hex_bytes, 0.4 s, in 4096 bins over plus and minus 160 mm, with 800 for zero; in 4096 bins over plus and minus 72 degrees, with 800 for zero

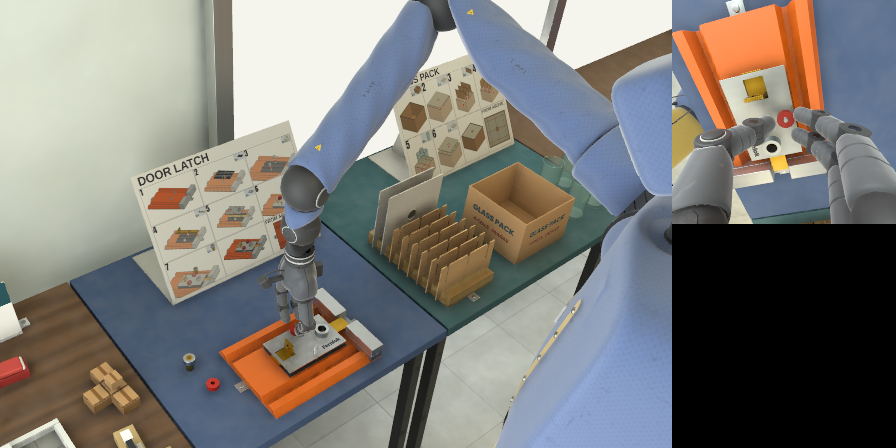R 2 1211 1137, 0 100 1, -39 -1 92, 22, tips 0 -23 177, 15 22 178, -15 21 179. Base. Camera 1283, 4 64 77, 100 -7 0

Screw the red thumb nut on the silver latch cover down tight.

7FD80489980180079CDBC800800800800800800800800800800800800
